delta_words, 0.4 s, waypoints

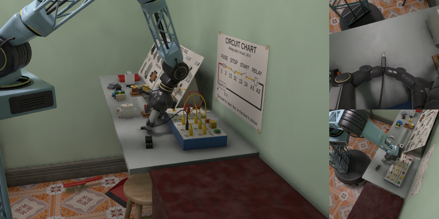R -70 553 1327, -40 91 6, 9 -2 100, 3, tips 0 -16 159, 30 124 157, 0 11 162, -30 125 157. Camera 565, 0 34 94, 100 0 0

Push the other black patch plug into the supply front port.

R up 4 near 1 close 3t500515491i500489509m500476483r500489508
